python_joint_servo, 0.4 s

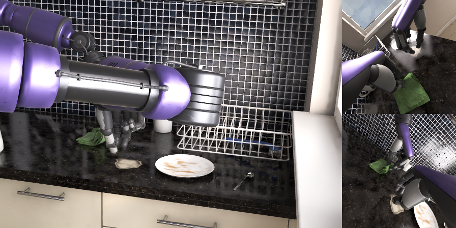R joints 82 9 -97 105 -146 63 -109, 650 213 65, 13 11 -98, 76 63 17, 23, tips 26 57 218, 41 106 219, 11 106 219, -17 70 115, -37 68 104. L joints 103 63 -116 106 -78 41 160, 709 402 68, -3 5 -100, -58 81 6, 2, tips 26 -63 219, 42 -90 220, 10 -92 220, -18 -72 100, -38 -72 90. Torso joints 503. Camera -12 -1170 614, 52 81 -27, 85 -53 4
right.servo_j([1.430, 0.154, -1.690, 1.833, -2.553, 1.099, -1.908])
right.gripper.move(0.023)
right.move_thumb(0.026, 0.057, 0.218)
right.move_index(0.041, 0.106, 0.219)
right.move_middle(0.011, 0.106, 0.219)
right.move_ring(-0.017, 0.070, 0.115)
right.move_little(-0.037, 0.068, 0.104)
left.servo_j([1.806, 1.108, -2.030, 1.844, -1.364, 0.709, 2.787])
left.gripper.move(0.002)
left.move_thumb(0.026, -0.063, 0.219)
left.move_index(0.042, -0.090, 0.220)
left.move_middle(0.010, -0.092, 0.220)
left.move_ring(-0.018, -0.072, 0.100)
left.move_little(-0.038, -0.072, 0.090)
torso.move(0.503)

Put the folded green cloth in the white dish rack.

right.servo_j([1.431, 0.154, -1.690, 1.833, -2.552, 1.099, -1.908])
right.move_thumb(0.027, 0.057, 0.218)
right.move_index(0.041, 0.107, 0.219)
right.move_ring(-0.018, 0.071, 0.114)
left.servo_j([1.856, 1.167, -1.988, 1.874, -1.319, 0.785, 2.763])
left.gripper.move(0.000)
left.move_thumb(0.029, -0.090, 0.210)
left.move_index(0.039, -0.078, 0.216)
left.move_middle(0.010, -0.081, 0.214)
left.move_ring(-0.018, -0.075, 0.097)
left.move_little(-0.038, -0.073, 0.089)
